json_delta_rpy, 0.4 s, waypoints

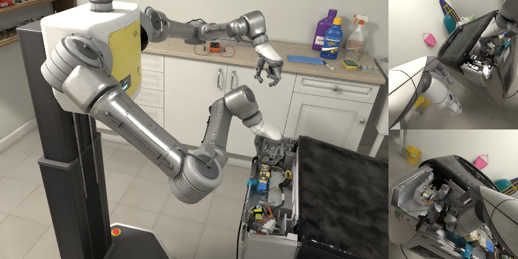R 578 66 61, 0 0 -100, 100 -2 0, 15, tips 16 35 134, 26 68 135, 0 64 136, -11 46 60. L 539 329 218, 0 0 -100, -86 51 0, 16, tips 16 -28 122, 17 -73 124, 7 -47 80, -11 -44 71. Base. Camera 522 -879 700, -18 84 -51, 97 23 5

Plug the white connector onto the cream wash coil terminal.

{"right": {"position": {"x": 1.0, "y": -8.4, "z": -6.3}, "rotation": {"roll": -2.0, "pitch": -0.4, "yaw": 2.6}, "grip": 0.01, "thumb": {"thumb_x": 6.0, "thumb_y": 43.0, "thumb_z": -21.1}, "index": {"index_x": -3.0, "index_y": -21.4, "index_z": -8.2}, "middle": {"middle_x": 6.3, "middle_y": -20.2, "middle_z": -10.7}, "ring": {"ring_x": 0.0, "ring_y": -0.8, "ring_z": 0.7}}, "left": {"position": {"x": 0.2, "y": -0.1, "z": 0.1}, "rotation": {"roll": 0.1, "pitch": 0.0, "yaw": 0.0}, "grip": 0.16, "thumb": {"thumb_x": 0.6, "thumb_y": -0.5, "thumb_z": 0.3}, "index": {"index_x": -0.1, "index_y": 0.4, "index_z": 0.1}, "middle": {"middle_x": 0.4, "middle_y": -0.1, "middle_z": 0.2}, "ring": {"ring_x": 0.0, "ring_y": 0.0, "ring_z": 0.6}}, "base": {"forward": 0.1, "left": -0.1, "turn_left": 0.0}}
